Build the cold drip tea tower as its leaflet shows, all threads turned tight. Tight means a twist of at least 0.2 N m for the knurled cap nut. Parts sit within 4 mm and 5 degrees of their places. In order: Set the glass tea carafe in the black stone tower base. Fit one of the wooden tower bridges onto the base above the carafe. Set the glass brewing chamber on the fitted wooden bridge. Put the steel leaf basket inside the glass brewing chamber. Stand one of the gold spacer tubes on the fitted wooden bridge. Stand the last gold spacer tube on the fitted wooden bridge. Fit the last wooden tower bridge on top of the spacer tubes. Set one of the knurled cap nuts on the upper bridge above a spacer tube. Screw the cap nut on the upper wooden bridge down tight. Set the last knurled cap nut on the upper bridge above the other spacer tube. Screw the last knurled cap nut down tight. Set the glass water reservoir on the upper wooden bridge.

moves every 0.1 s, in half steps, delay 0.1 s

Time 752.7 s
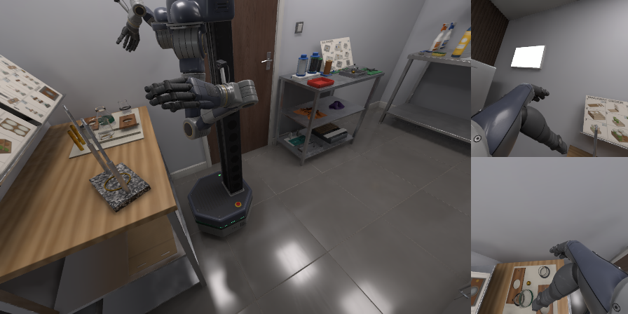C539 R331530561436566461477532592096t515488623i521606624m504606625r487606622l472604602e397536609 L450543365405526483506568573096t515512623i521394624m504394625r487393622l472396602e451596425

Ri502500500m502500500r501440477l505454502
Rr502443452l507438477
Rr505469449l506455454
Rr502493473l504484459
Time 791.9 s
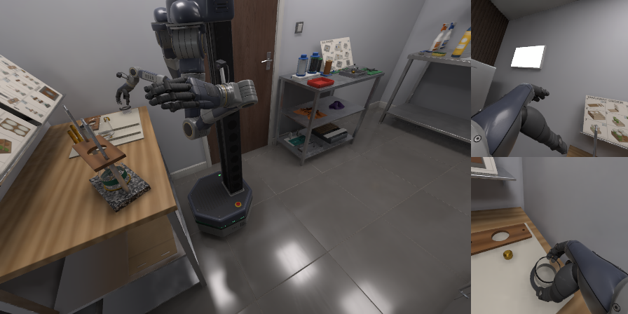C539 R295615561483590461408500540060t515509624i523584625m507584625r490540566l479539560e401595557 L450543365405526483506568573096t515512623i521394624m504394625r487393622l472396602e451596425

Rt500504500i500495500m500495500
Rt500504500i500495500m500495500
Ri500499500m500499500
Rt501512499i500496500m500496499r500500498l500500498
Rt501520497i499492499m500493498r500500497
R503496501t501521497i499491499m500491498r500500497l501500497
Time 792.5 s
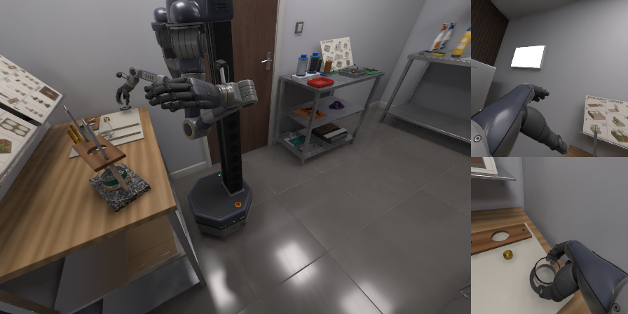C539 R295615561483590461408500540052t515513624i524580626m507580625r490540565l479539559e401595557 L450543365405526483506568573096t515512623i521394624m504394625r487393622l472396602e451596425

R503488501t501521497i499488499m499489498r500500497
R501480502r500500497l501501497
R501478502t502521497r500500497
R503484501m500489498r500500497l500500498
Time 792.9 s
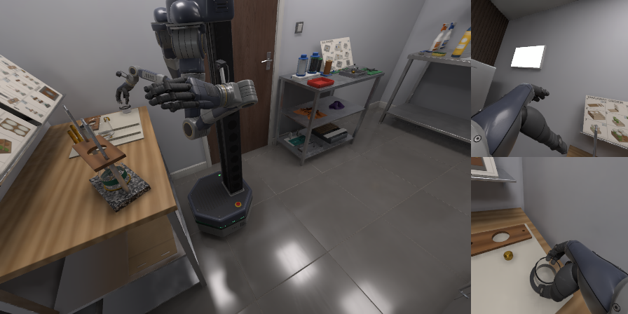C539 R295613561483591461408500540051t515513624i524579626m506579625r490540561l479540555e400594558 L450543365405526483506568573096t515512623i521394624m504394625r487393622l472396602e451596425

Ri499489498r500500497l500500498
hold
R501496502r500501498l500501498
hold
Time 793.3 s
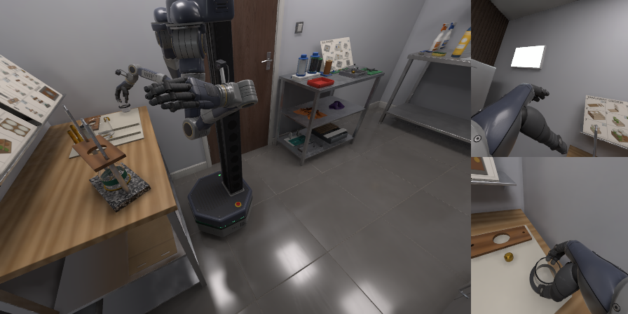C539 R296612561483590461408500540051t515513624i524579625m506579625r491540558l479540553e400594558 L450543365405526483506568573096t515512623i521394624m504394625r487393622l472396602e451596425

R501488495
R500470484r499501499l500501499
R500448468
R501430451e477488520
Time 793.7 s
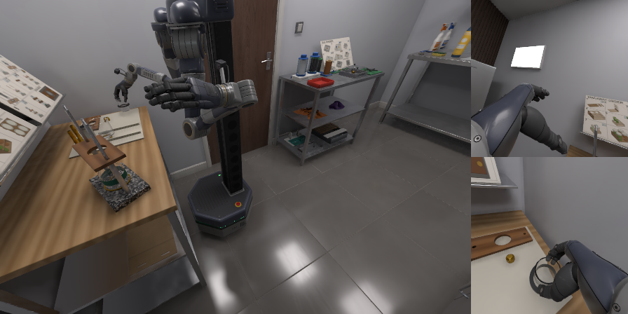C539 R295607559483591461408500540051t515513624i524579625m506579625r490542557l478541551e398594560 L450543365405526483506568573096t515512623i521394624m504394625r487393622l472396602e451596425

R505424434r500501499e473486521
R513428423e469488514
R521436413e468492505
R528444409e468492500
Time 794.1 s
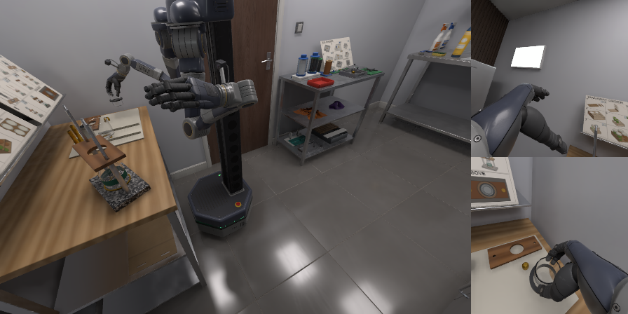C539 R297590541483591461408500540051t515513624i524579625m506579625r490542556l478542551e392591563 L450543365405526483506568573096t515512623i521394624m504394625r487393622l472396602e451596425

R534452408e466492497
R537456406e464492494
R540462407e459490489
R545466406e454488485
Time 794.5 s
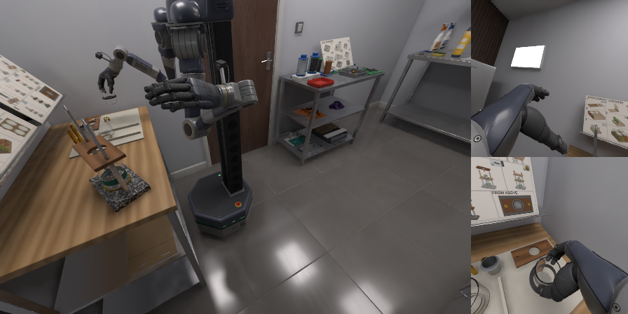C539 R303581522482591461408499540051t515513624i524579625m506579625r490542556l478542551e384589561 L450543365405526483506568573096t515512623i521394624m504394625r487393622l472396602e451596425

R547468407e448486479
R549470406e444482472
R550474408e440478466
R553476408500496500500e438476458
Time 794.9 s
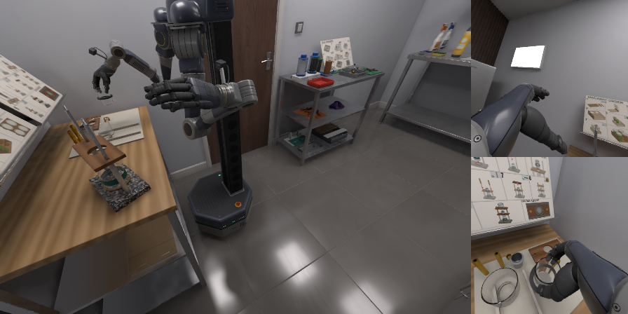C539 R313575501482591461408499540051t515513624i524579625m506579625r490542556l478542551e372585555 L450543365405526483506568573096t515512623i521394624m504394625r487393622l472396602e451596425

R555476407500494500500e440474445
R556478409500492500500e446472436
R551478414499490498500e427444459
R547482426499490498500e403404490
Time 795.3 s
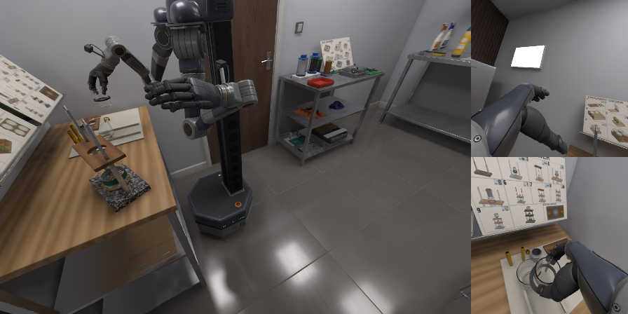C539 R324570480484591461407499536051t515513624i524579625m506579625r490542556l478542551e357577545 L450544365405526483506568573096t515512623i521394624m504394625r487393622l472396602e451596425

R541488439502494499500e407390492
R544488437502492499500e427394467
R552484423501490497500e445402435
R558484413501490497500e464414412
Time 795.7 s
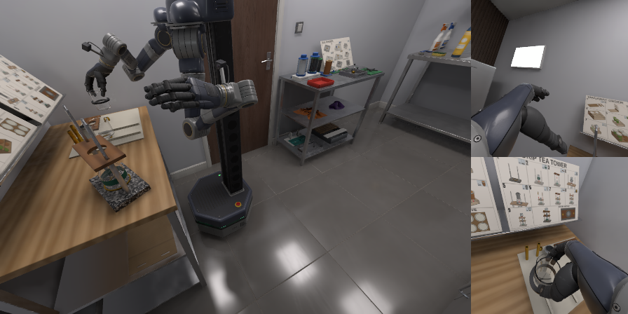C539 R334567464486591461405499530051t515513624i524579625m506579625r490542556l478542551e340554537 L450543365405526483506568573096t515512623i521394624m504394625r487393622l472396602e451596425

R560484409502490499500e483430403
R561484411500492500500e498442402
R560486413499494498500e511446401
R560486413e519438403
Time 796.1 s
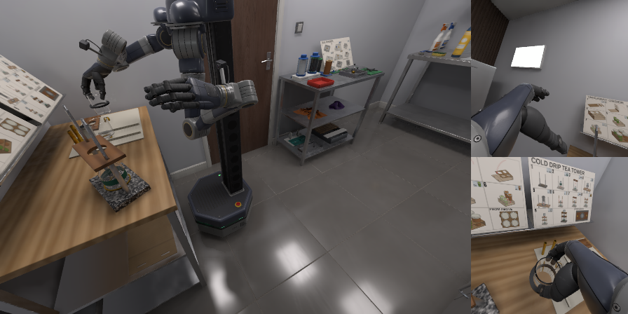C539 R347564443489591461403499525051t515513624i524579625m506579625r490542556l478542551e338540514 L450544365405526483506568573096t515512623i521394624m504394625r487393622l472396602e451596425

R560488413500498500500e525424409
R559488412e536422411
R559490412e547430414
R558492413e559458419
